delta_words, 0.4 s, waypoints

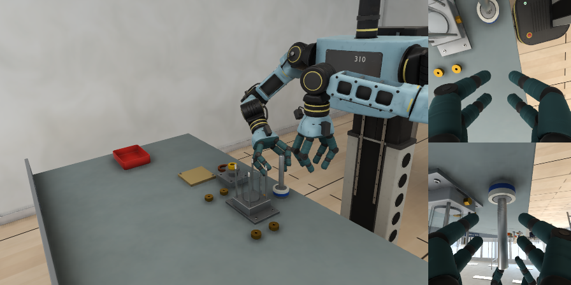R 163 444 884, 24 62 -75, 95 0 30, 51, tips 19 -35 131, 19 33 131, -19 33 131, -19 -33 131. L 237 373 755, 0 100 0, 95 0 31, 23, tips 18 19 131, 19 -19 131, -19 -19 131, -19 19 131. Base. Camera 530, -2 37 93, 100 6 0

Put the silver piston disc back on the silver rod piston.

R left 138 up 2 away 100 tipaway 0 open 4t500498500i500503500m500504500r500496500 L right 0 tipaway 0 open 1t500500500i500500500m500500500r500500500 B500500500
